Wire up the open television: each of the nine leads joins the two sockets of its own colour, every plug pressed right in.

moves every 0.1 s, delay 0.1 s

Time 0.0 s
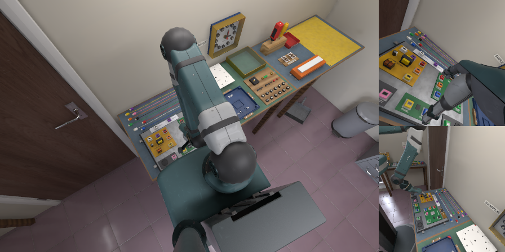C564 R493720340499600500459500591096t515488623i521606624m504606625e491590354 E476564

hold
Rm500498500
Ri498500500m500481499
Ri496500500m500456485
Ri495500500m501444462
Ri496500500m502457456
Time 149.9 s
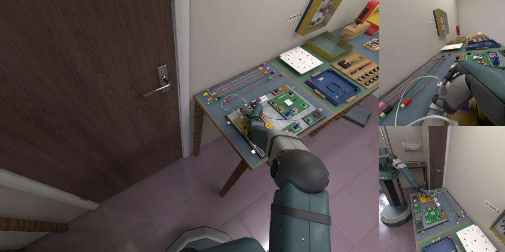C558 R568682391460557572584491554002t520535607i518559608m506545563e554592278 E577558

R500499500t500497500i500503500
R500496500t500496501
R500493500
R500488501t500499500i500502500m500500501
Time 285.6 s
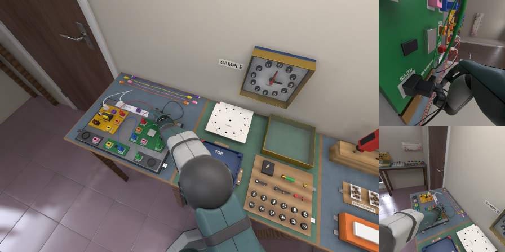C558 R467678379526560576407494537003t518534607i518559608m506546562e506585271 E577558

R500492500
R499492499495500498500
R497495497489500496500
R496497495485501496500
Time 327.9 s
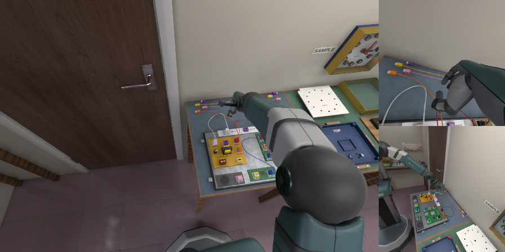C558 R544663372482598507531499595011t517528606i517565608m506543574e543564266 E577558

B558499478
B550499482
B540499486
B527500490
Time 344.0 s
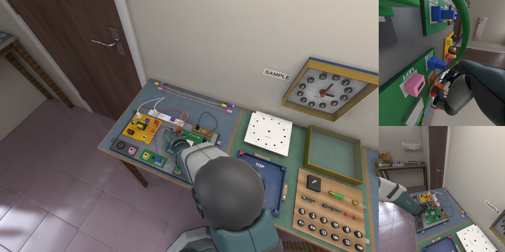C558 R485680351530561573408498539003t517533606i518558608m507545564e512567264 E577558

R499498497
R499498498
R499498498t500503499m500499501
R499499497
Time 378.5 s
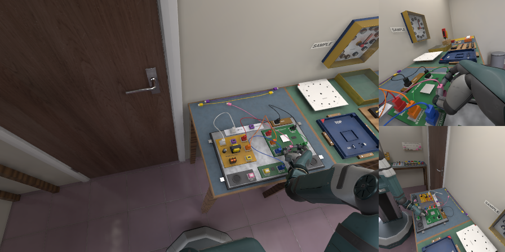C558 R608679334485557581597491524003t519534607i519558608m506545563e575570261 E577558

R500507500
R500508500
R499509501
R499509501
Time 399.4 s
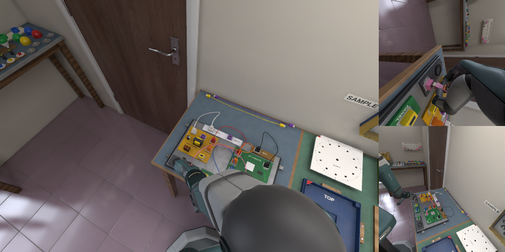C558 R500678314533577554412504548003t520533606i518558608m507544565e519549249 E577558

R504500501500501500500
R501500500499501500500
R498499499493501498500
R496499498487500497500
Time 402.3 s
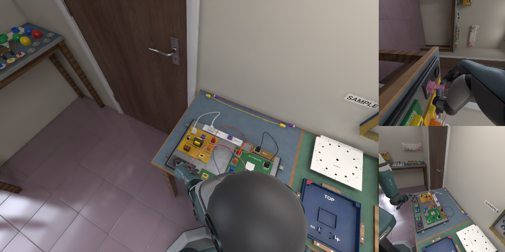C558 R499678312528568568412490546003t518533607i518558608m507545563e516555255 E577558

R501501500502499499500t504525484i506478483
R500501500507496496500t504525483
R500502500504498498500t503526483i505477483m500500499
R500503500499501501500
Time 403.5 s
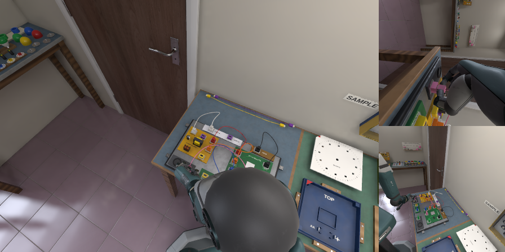C558 R499680312528568568412490546003t516533607i519557608m507545563e515557256 E577558

hold
R500501500t503514492i502487492
R500500500t501500500i500499500
Rt500498500i499502500
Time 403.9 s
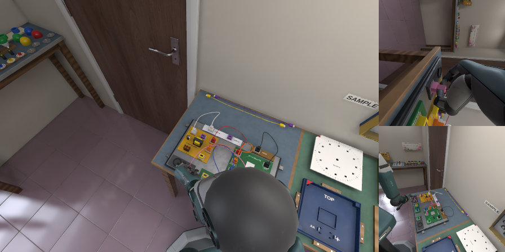C558 R499680312528568568412490546003t516534607i520557609m507545563e515557256 E577558

R500500499t500495500i498504500
R500496500i499504499
R500492501
R501489500t500501500i499503500m500499504
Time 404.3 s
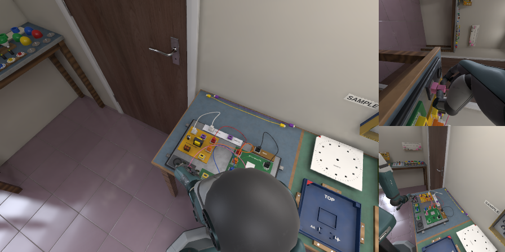C558 R499680312528568568412490546008t516530607i519561609m507545563e515556255 E577558

R501488500t501502500m500498507
R501492501i499501500m500499509
R500497501
Rm499501505
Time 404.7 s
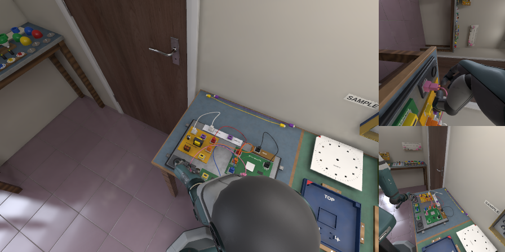C558 R499676312528568568412490546008t517530607i518563608m507543569e517552252 E577558

hold
Rt501505500i501494500
Rm500500501
Rt500504500
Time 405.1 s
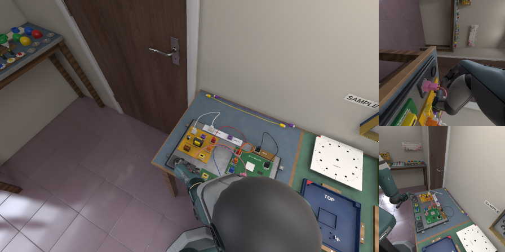C558 R499675312528568568412490546007t517531607i518563608m506544574e517552252 E577558

Ri501494499
Rt500501500i501494500
Rt500501500
Rt500502500i500496500
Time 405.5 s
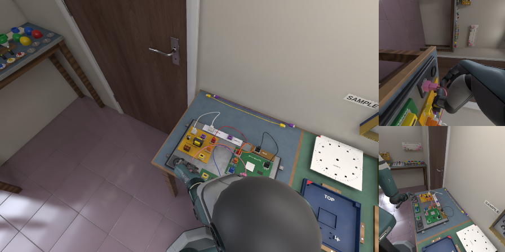C558 R499675312528568568412490546000t518536607i519555608m506543574e517552252 E577558

Rt500503500i500495499
Rt500504499i501495498
Rt500505499
R500501500t500505499
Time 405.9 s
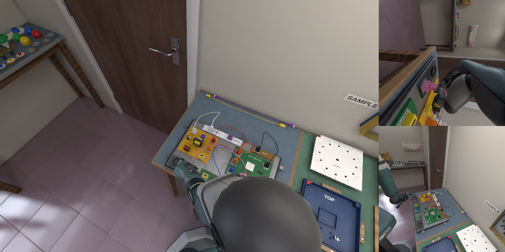C558 R499675312528568568412490546000t518538607i520551608m506543574e517552252 E577558

R500503500t500500499i500499499
R500505500t501507496i501493495m500500499
R501508500t502513492i502487491m500500497
R501510500t503517489i504484488
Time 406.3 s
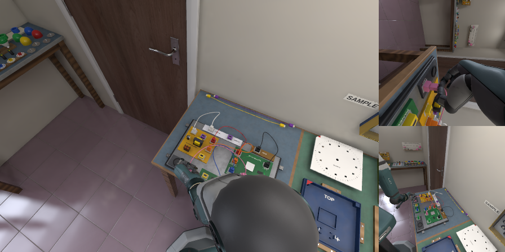C558 R499676313528568568412490546000t517540606i519550607m506543574e516553254 E577558

R502512500m500500497
R502513500i503485490m500500497
R501514499m500500497
Rm500500497
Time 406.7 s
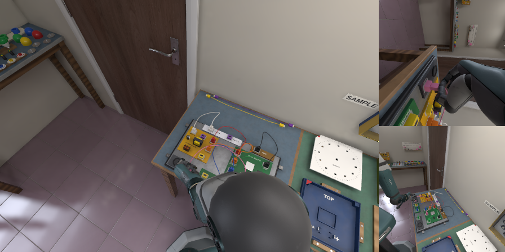C558 R499677314527568568412489546000t518541605i520550606m506544570e516554255 E577558

Rm500500497
Rm500500497
Rm500500497
R502513499t502516491
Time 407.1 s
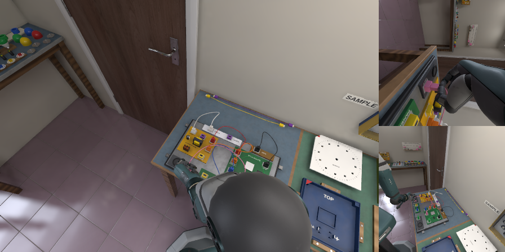C558 R498677314527568568412489546000t518541605i520550606m506544566e516554255 E577558

R501512499t502511494i502490494m500500501
R501510499t501501499i500502499m500500502
R502507500t500492503i498511502m500500508
R502503501t500490504i498513503
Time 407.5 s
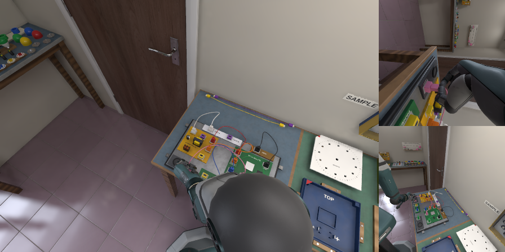C558 R498677313527568568412490546000t517540604i520551605m506544567e516554254 E577558

R501499501t501489504i497514504m500500505
R501496500t502490503m500500502
R500491496501499500500t503492501i500502500m500500502
R500486493500499500500t502490500i500503500
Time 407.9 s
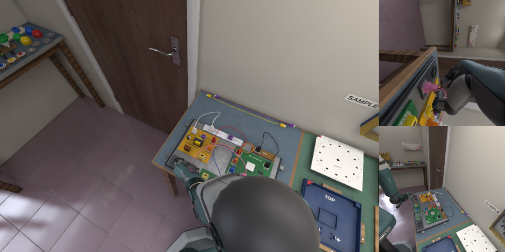C558 R499675312528568567412490546009t517530607i517565608m506543573e517553252 E577558

R504480493496503502500t498486501i498514501
R512477496492507505500t496484510i497523514
R530479497486517510500t497482515i498518514
R547483497480526514500
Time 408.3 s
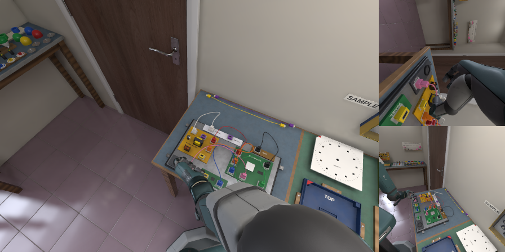C558 R502667310528575560416490553033t516515613i515582617m506544575e521545244 E577558

R557487497478531516500t500493506i501503503
R558491496479533515500t499499501i500502501
R547495498484527512500t500500501
R533497500489519508500t499500500
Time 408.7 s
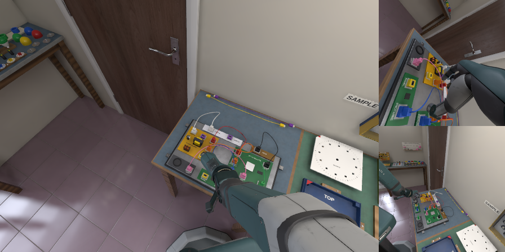C558 R524663307527594521449495586046t515505622i515588623m506544575e532537232 E577558

R519498501494510504500t500499500
hold
hold
hold
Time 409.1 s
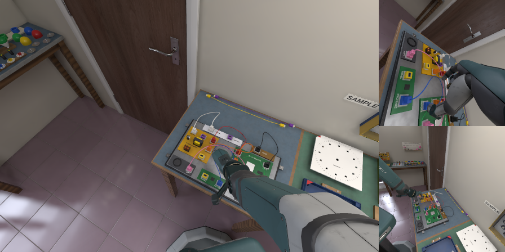C558 R530663307524596511460500592046t515505622i515589623m506544575e535536230 E577558

hold
hold
R501501500500500500500
hold
Rt499500500
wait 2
B500500499
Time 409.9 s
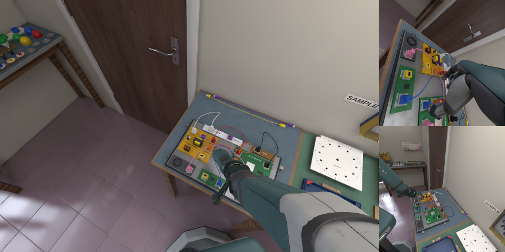C558 R531663307525596511461500592046t514505622i515589623m506544575e535536231 E577558

B497500494
B494500486
R500500500 B490500480
B486500475
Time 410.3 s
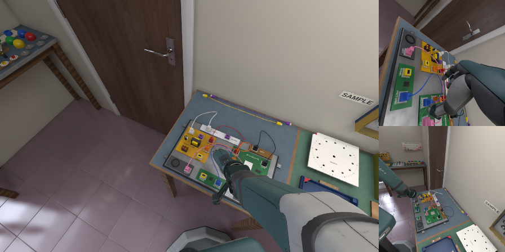C558 R531663307525596511461500592046t514505622i515589623m506544575e536536231 E577558

R501500500 B482500469
B479500464
B476501458
B473501451
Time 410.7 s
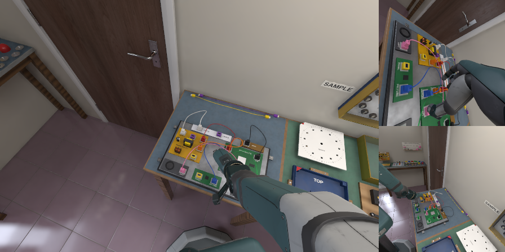C558 R531663307525596511461500592046t514505622i515589623m506544575e536536231 E577558

B470501447
R500500500500500500500 B467501442
B465501437
B464501431
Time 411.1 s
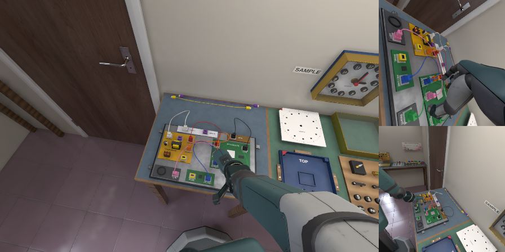C558 R531663307525596511461500592046t514505622i515589623m506544575e536536232 E577558

R501500500 B462502426
B461502422
B459502420
B459502418
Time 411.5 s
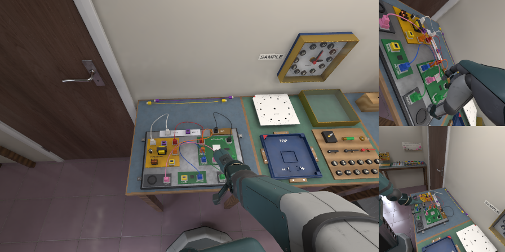C558 R531663307525596511461500592046t514505622i515589623m506544575e537536232 E577558

B458503416
B459503415
B459503416
B459503418
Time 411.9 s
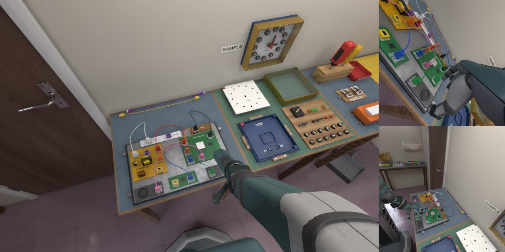C558 R531663307525596511461500592046t514505622i515589623m506544575e537536232 E577558

B460503420
B462503422
B464503425
R501500500 B465502429
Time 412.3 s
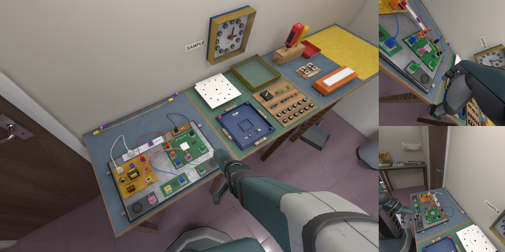C558 R531663307525596511461500592046t514505622i515589623m506544575e536536232 E577558

B467502435
B470502440
B473502445
B476501452
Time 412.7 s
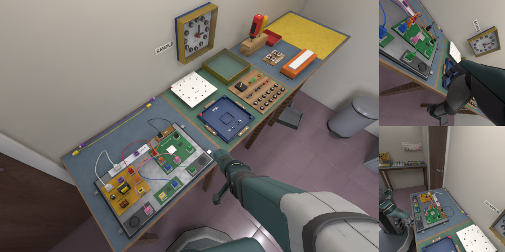C558 R531663307525596511461500592046t514505622i515589623m506544575e536536231 E577558

R500500500 B479501458
B482501464
R500500500 B486501471
B489501478
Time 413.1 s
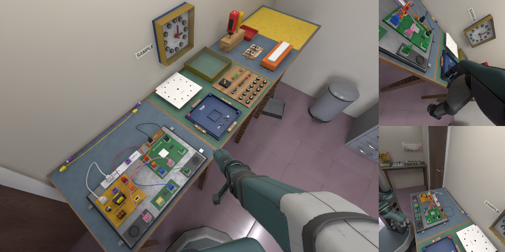C558 R531663307525596511461500592046t514505622i515589623m506544575e536536231 E577558

B493501485
R500500500
B500501500
B501501509
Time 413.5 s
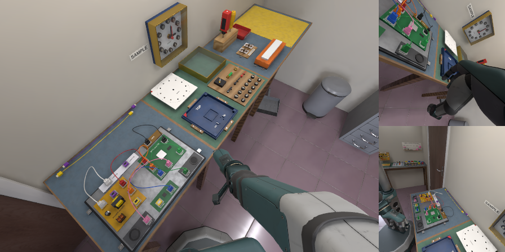C558 R531663307525596511461500592046t514505622i515589623m506544575e536536231 E577558

B500501519
B500501530
R499500500 B500501540
R499500500 B500501550
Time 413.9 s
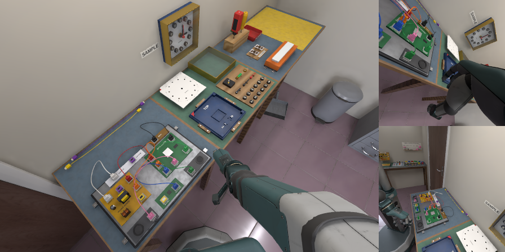C558 R531663307525596511461500592046t514505622i515589623m506544575e536536231 E577558

B500501557
B500501564
B499501570
B499501575
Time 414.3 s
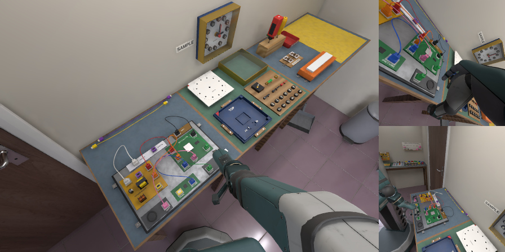C558 R530663307524596511460500592046t514505622i515589623m506544575e536536230 E577558

R499500500 B499501579
B500501581
B499501582
B499501582
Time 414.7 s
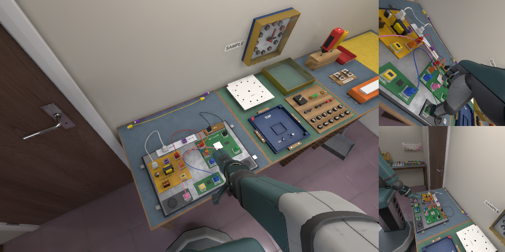C558 R530663307524596511460500592046t514505622i515589623m506544575e536536230 E577558

B499501582
B499501580
B499501575
B499501571
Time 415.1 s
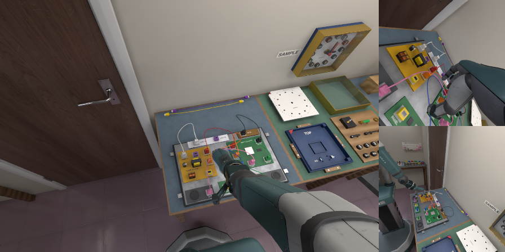C558 R530663307524596511460500592046t514505622i515589623m506544575e535536231 E577558

B499501565
B499501559
B499501552
B499501543
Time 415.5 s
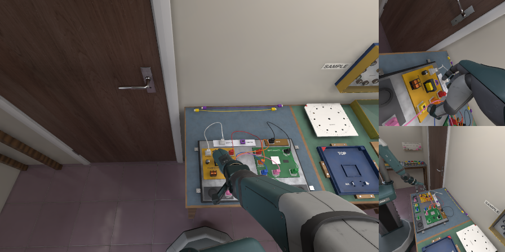C558 R530663307524596511460500592046t514505622i515589623m506544575e536536231 E577558

B499501533
B499501524
R501499499 B499501515
hold
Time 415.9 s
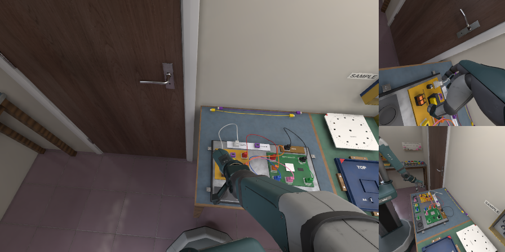C558 R530663307524596511460500592046t514505622i515589623m506544575e536536231 E577558

hold
hold
R508500505500502500500 B500500500
R518501512500505500500
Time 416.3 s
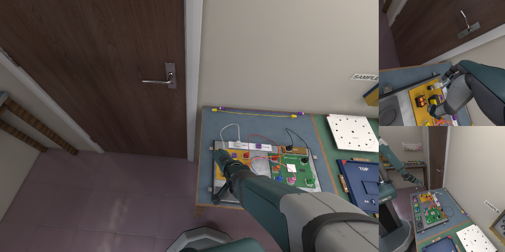C558 R531663307525596511461500592046t514505622i515589623m506544575e535536231 E577558

R532503522500508500500
R543503529500510500500
R551503534500512500500
R556504535500512500500
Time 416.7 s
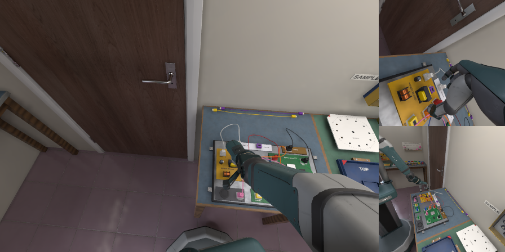C558 R545664317526596507473500596046t514505622i515589623m506544575e539538236 E577558

R558504536501511500500
R557504536501510499500
R557503536501510499500
R558503536500509500500
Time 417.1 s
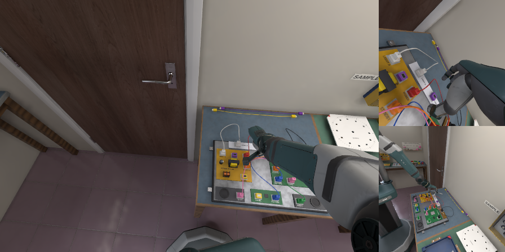C558 R568666332526596503488500599046t514505622i515589623m506544575e548545246 E577558

R558504536500508500500
R557504536501508499500
R557503536501507499500
R557503536501507499500
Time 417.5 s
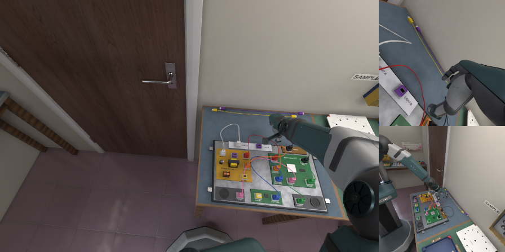C558 R592667347526596500501500600046t514505622i515589623m506544575e558555256 E577558

R556504536501506500500
R556504536501506500500
R554503535501505499500
R550503532501504499500
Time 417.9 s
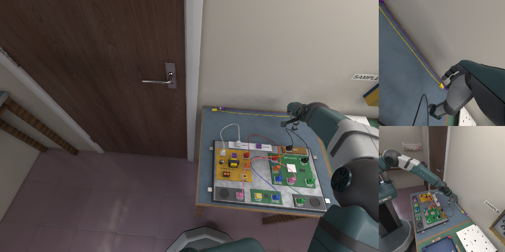C558 R615669363526597497510501599046t514505622i515589623m506544575e568571264 E577558

R537502524501503499500
R525502516501502500500
R512500508
hold
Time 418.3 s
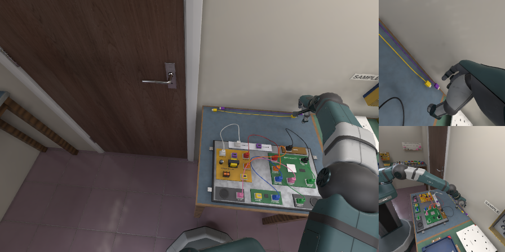C558 R629670372526596496514500599046t514505622i515589623m506544575e575590270 E577558

R501499500501500499500
hold
hold
hold
hold
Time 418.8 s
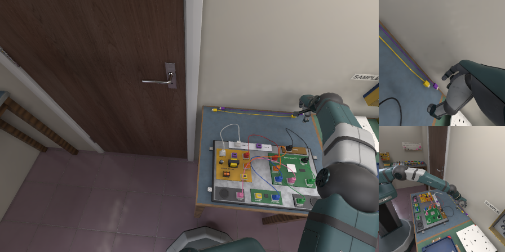C558 R629670372527596497514499599046t514505622i515589623m506544575e576591270 E577558

R499499500
hold
R499499500
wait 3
R501503500498496498500
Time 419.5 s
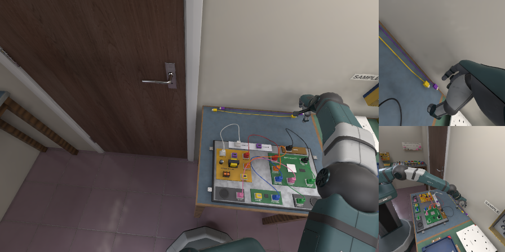C558 R629670372527596497514499599046t514505622i515589623m506544575e576591270 E577558

R501507500495492495500
R502510500493488493500
R502513500493486491500
R502516501494487492500
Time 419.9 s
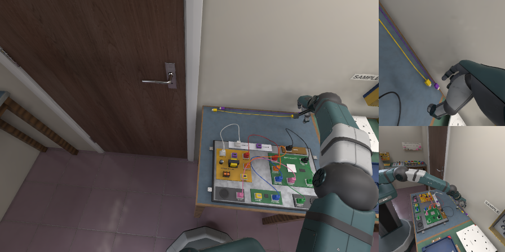C558 R630672372533594494504505600046t514505622i515589623m506544575e576595271 E577558

R502519503495490494500
R502520504497494497500
R501519504
R500514502
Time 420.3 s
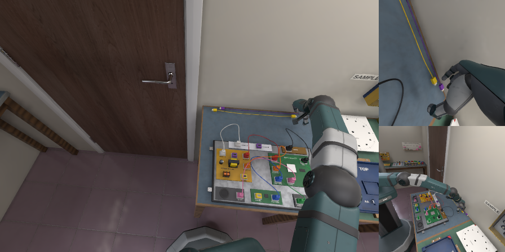C558 R631680373542590493490513599046t514505622i515589623m506544575e576604273 E577558

R500510499
R499505493
R499502487500501500500
R499498483
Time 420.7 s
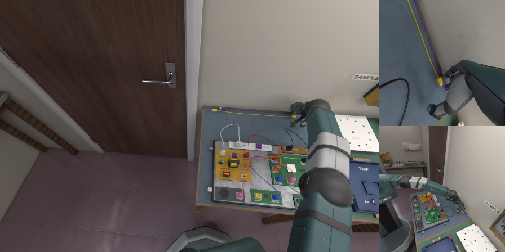C558 R631685372543590493490513599046t514505622i515589623m506544575e576603272 E577558

R498498482500501500500t501502498i500496495
R499493487t502509491i501488484
R500489494500501501500t502511485
R500489501502503502500t501511486i501491490
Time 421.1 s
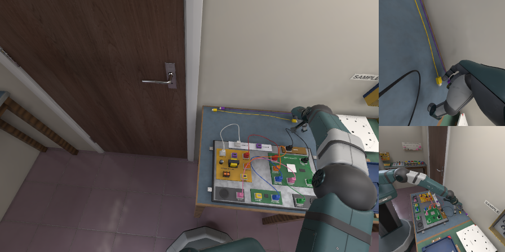C558 R630683366543590493491512599040t515508620i515583618m506544575e576594271 E577558

R500493506503504502500t501509492i501491498
R500496509504505503500t501509497i502489500
R500498509505506504500i500500499
R500498509505507504500t500505498i500497498m500500498
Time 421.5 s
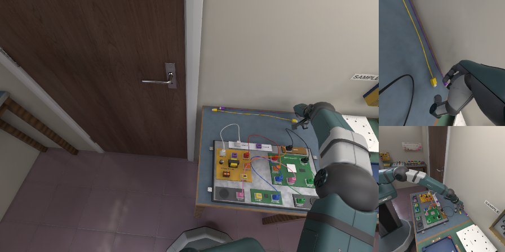C558 R630680368539592494496508600021t517521607i517570608m506544575e576594271 E577558

R500497509505506503500t500499500i500497500m499500500
R499498508505505503500t500504500i500496501m499500500
R499499507504504502500t500502501i500497501m500500501
R500499504502502501500
